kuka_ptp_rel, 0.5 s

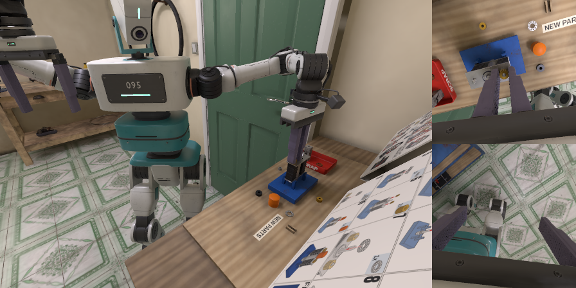R joints 132 44 -87 114 -48 105 -103, 304 -165 1158, 0 0 -100, 0 -100 0, 128. L joints 62 112 -56 117 103 -93 -136, 266 512 983, 0 0 -100, 59 -81 0, 16. Torso joints 342. Camera 784 307 1309, -88 -6 -48, -5 100 -2

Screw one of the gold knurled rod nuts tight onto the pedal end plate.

L: PTP_REL {A1 1.67, A2 -0.34, A3 -1.06, A4 0.03, A5 -0.36, A6 -0.68, A7 -13.61}
L: GRIP(25.5)
